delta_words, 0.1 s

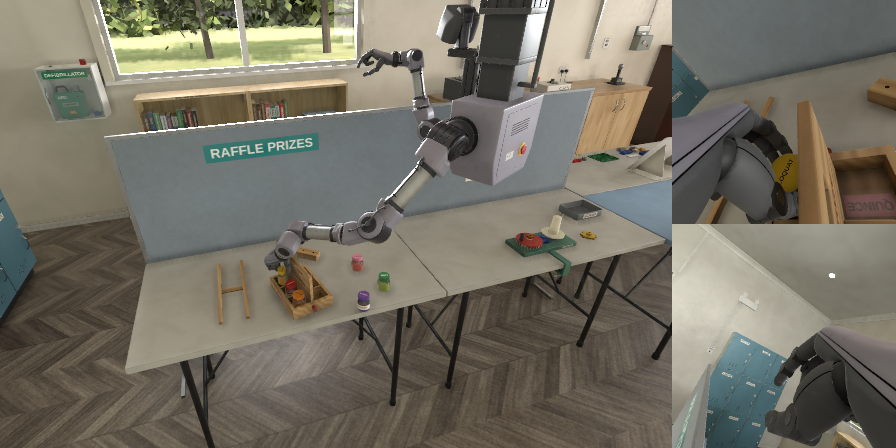R 109 260 1768, -78 61 -16, -62 -78 8, 15, tips 15 25 124, 22 68 126, 5 43 74, -11 40 66, -27 38 59. L -235 931 1235, 12 98 15, 79 0 -62, 37, tips 15 -20 124, 23 -72 125, 5 -72 125, -12 -42 56, -28 -40 51. Base. Camera 1789, -1 50 86, 100 2 0

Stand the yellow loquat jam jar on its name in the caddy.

R right 0 open 1t500500500i500500500m500500499r500500500l500500500 L down 18 tipaway 0 close 14t502483497i499509498m500508498r500500500l500500500 B500500500
